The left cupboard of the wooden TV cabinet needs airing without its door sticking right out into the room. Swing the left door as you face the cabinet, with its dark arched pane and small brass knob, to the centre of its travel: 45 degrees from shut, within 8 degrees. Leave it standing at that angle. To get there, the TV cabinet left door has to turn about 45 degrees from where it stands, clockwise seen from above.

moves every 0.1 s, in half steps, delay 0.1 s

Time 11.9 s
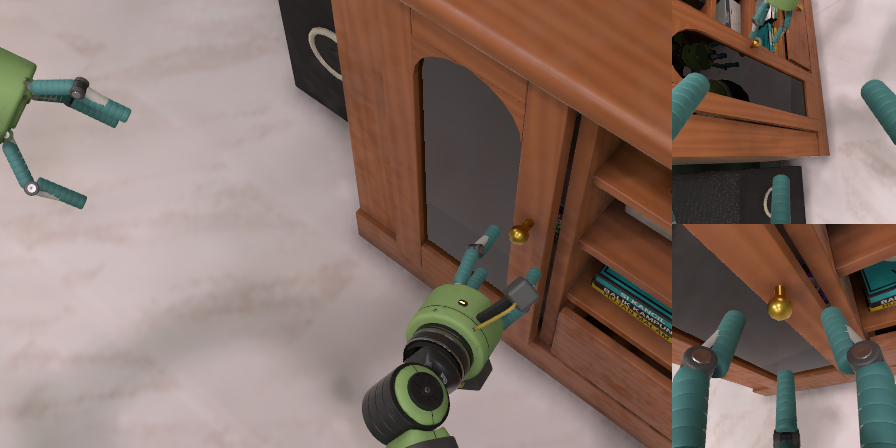C561 R523771385545538581587501451046e513751270 L429721393583551478458532415102e346747380

R523508538501500499497
R523510541
R523510538
R517510531
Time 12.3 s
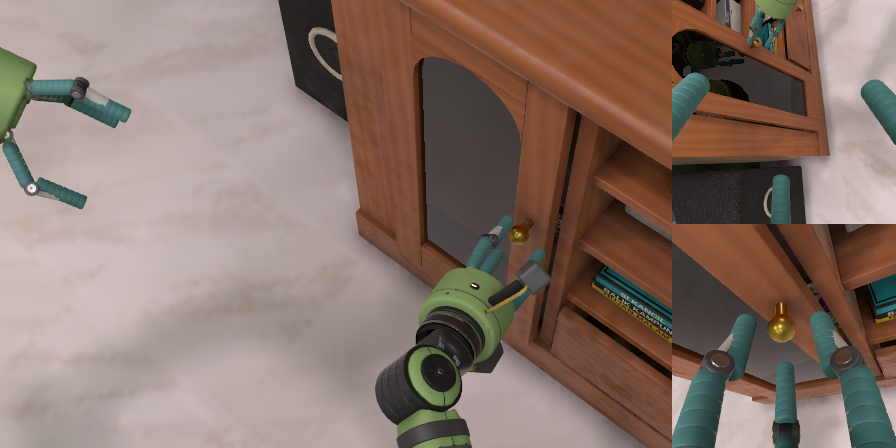C561 R526772390545538581587501451043e512750275 L429721393583551478458532415102e346747380

R514508522
R508506515
R505502506500500500497
R503502503
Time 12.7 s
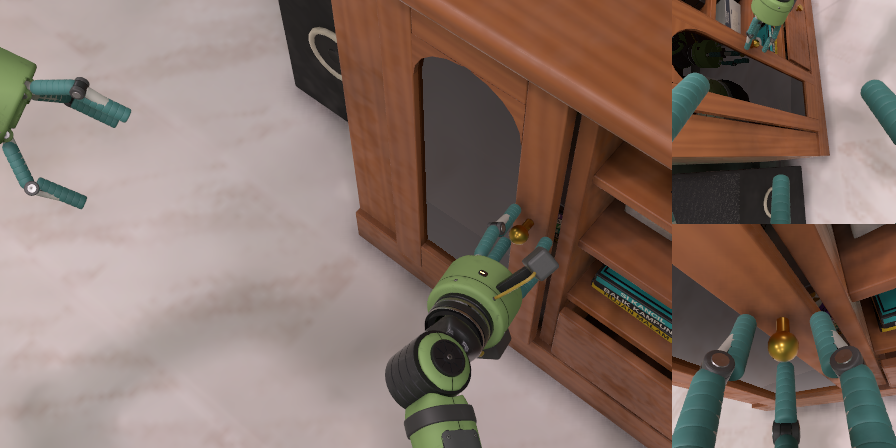C561 R528773393545538581587501451043e511750278 L429721393583551478458532415102e346747380

R500500500500500500460
R500500500500500500460
hold
hold
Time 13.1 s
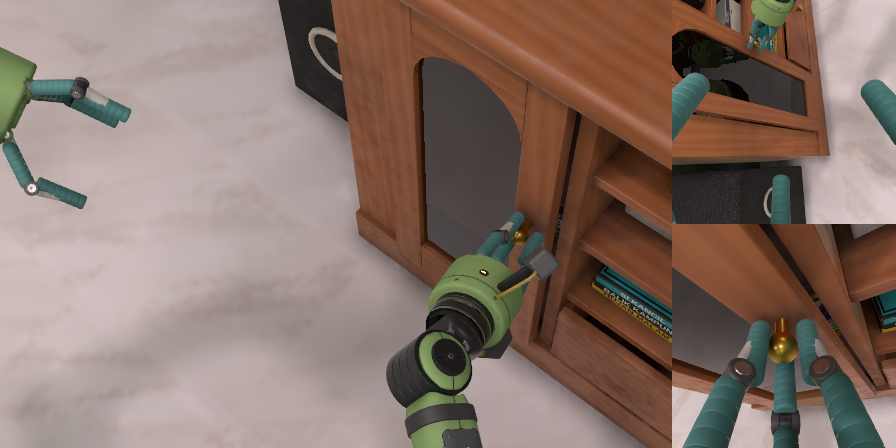C561 R528773393545538581587501451022e511750278 L429721394583551478458532415102e346747380

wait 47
R492500494500504500500
R482500486500510500500
R466500474500518500500
R450500462500524503500
R433500455500532503500e450546507
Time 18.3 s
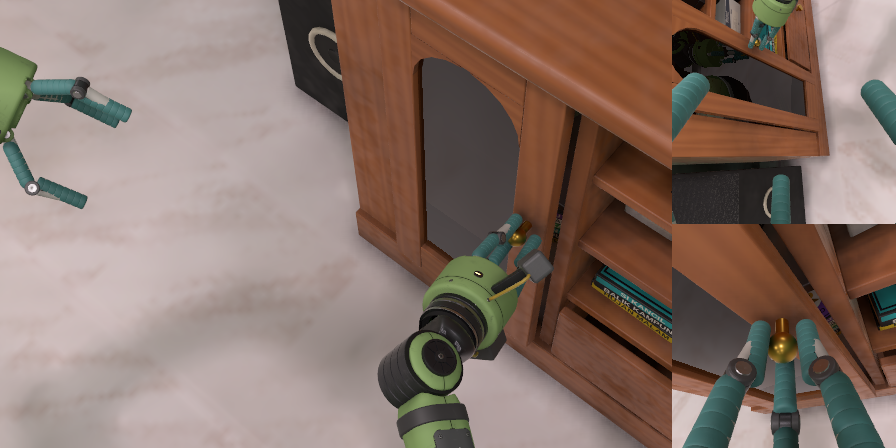C561 R525773391550537579584501446022e508753277 L429721394583551478458532415102e346747380

R422500454499540501500
R411500453499544501500
R402500459499546501500
R397500465499544501500
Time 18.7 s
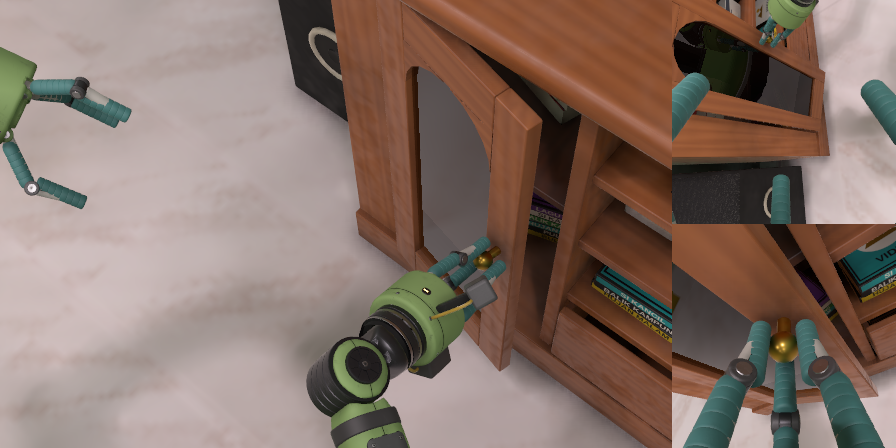C561 R514773384564538567571501430021e498760282 L429721394583551478458532415102e346747380

R394500474500544500500
R401500481500540500500
R410500489500536500500
R428500494499528501500
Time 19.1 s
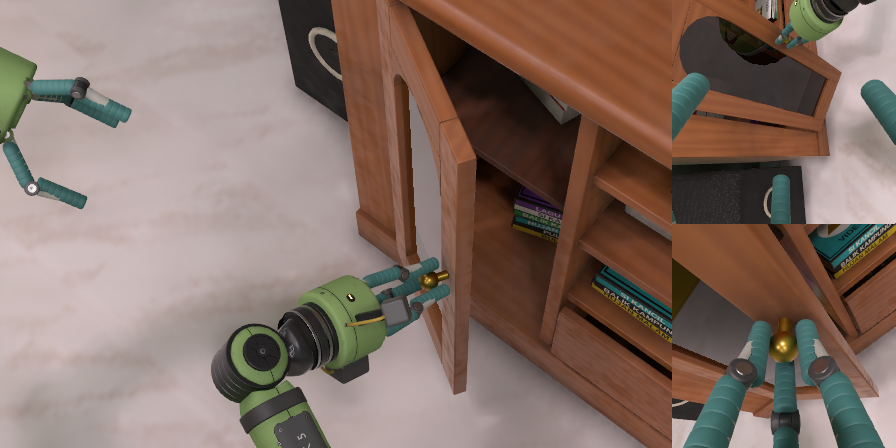C561 R499773380578537550553502415021e483764291 L429721393583551478458532415102e346747380

R445500498499520501500
R463500501499512501500
hold
hold
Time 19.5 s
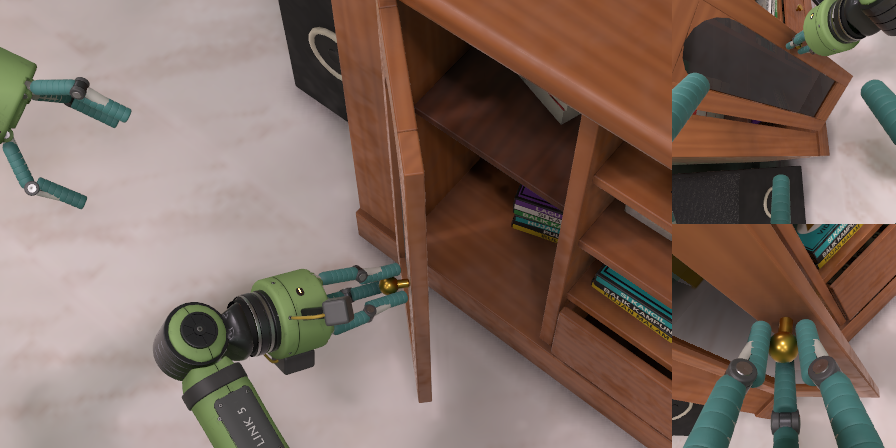C561 R491773380584538540543502410021e476764296 L429721393583551478458532415102e346747380

hold
R499498501500498500500
hold
R500498500500498500512
hold
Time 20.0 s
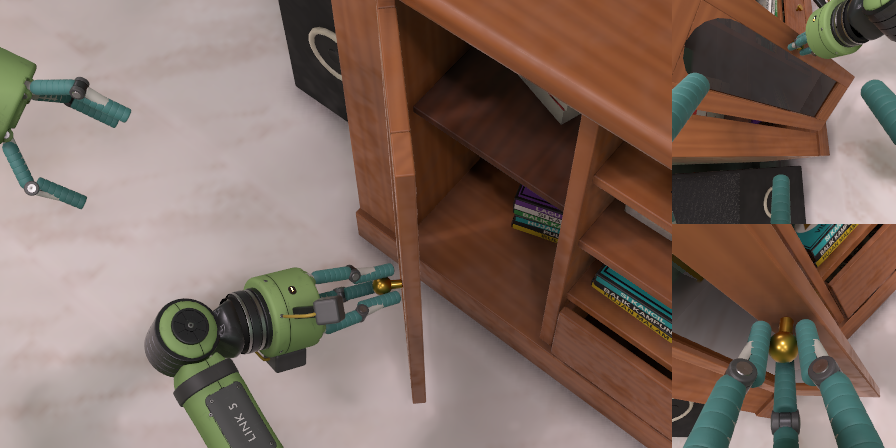C561 R490773380584538540542502409021e475764297 L429721394583551478458532415102e346747380

hold
hold
R499500499
R485494492500496500500
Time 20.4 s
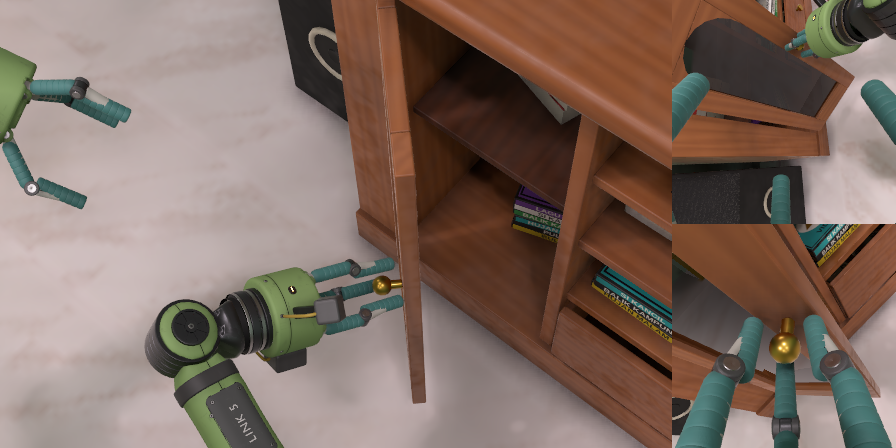C561 R490773380583538540543502410033e476764296 L429721393583551478458532415102e346747380

R466488482500490500500
R440480462500482500500e491524468
R420474446500478500528e469542447
R409472431500476500500e443556427
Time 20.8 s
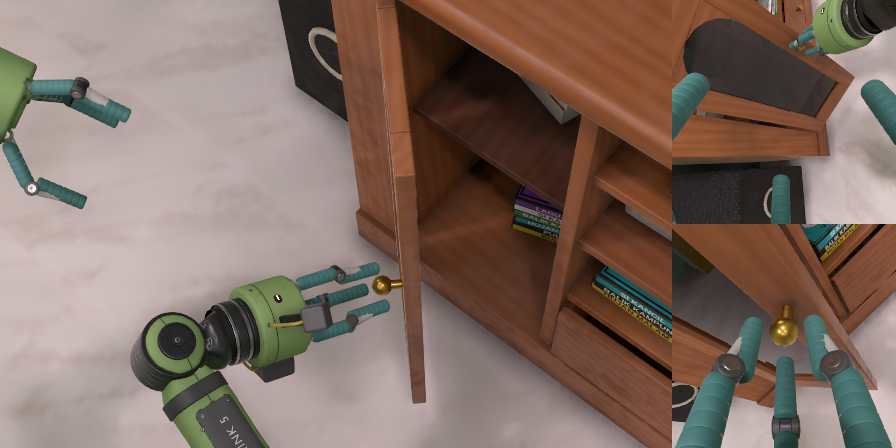C561 R483771376580538546549502413036e475766293 L429721393583551478458532415102e346747380

R410474422500476500540e424558415
R424478426500480500540e423550416
R440482438500484500526e434538428
R463488458e455522452
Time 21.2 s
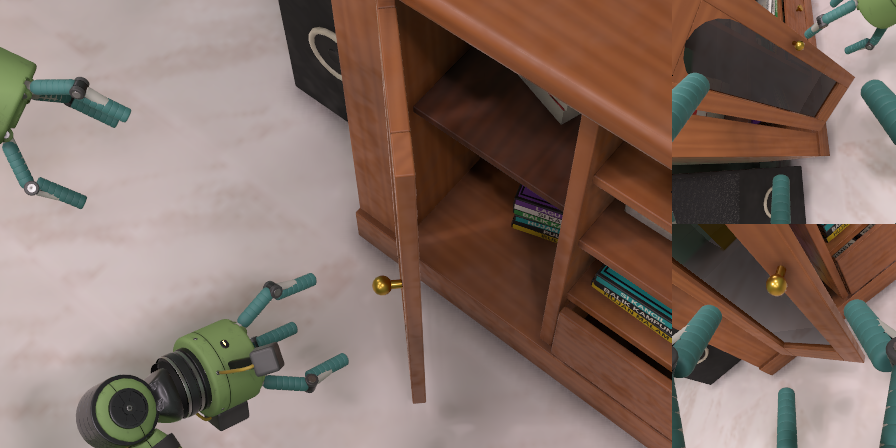C561 R471767365574538555559502419102e464774280 L429721393583551478458532415102e346747380

hold
hold
hold
hold
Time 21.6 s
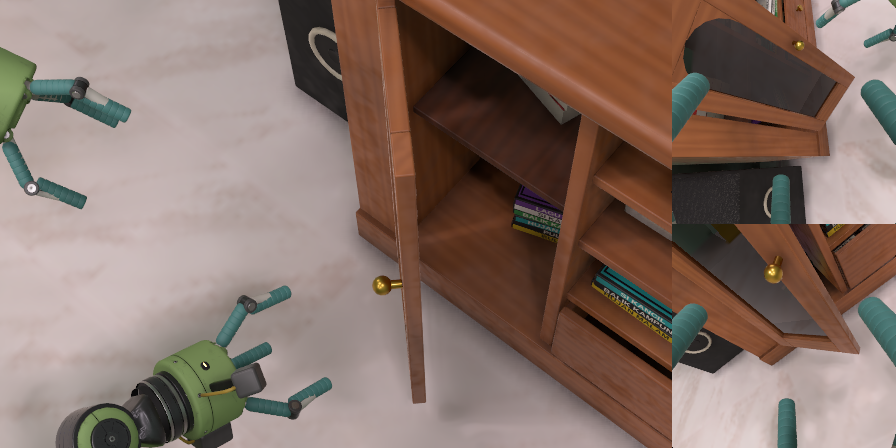C561 R468766362573538557561502421102e461776277 L429721393583551478458532415102e346747380

hold
hold
hold
hold
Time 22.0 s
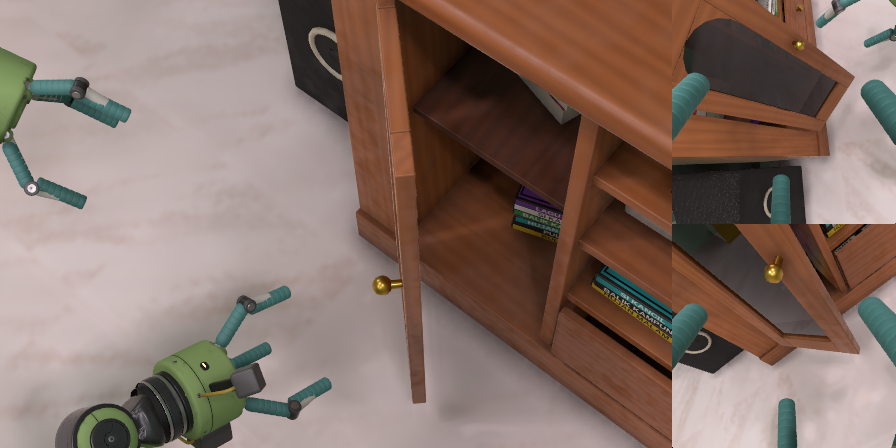C561 R468766362573538557561502421102e461776277 L429721393583551478458532415102e346747380

hold
hold
hold
hold
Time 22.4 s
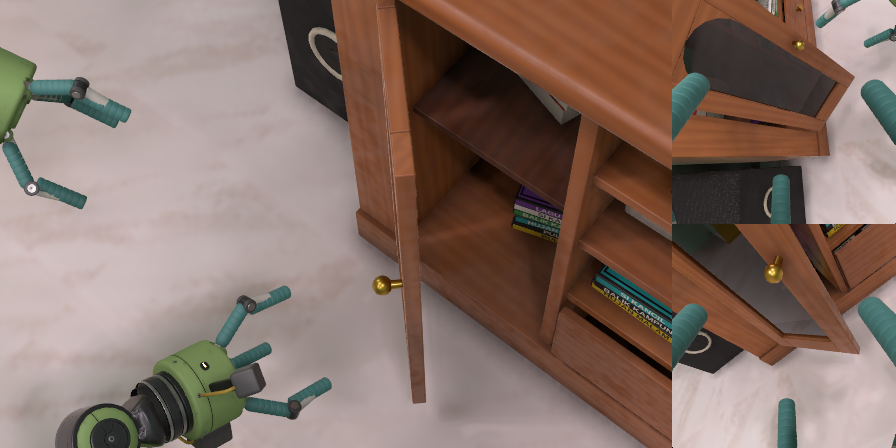C561 R468766362573538557561502421102e461776277 L429721393583551478458532415102e346747380

done
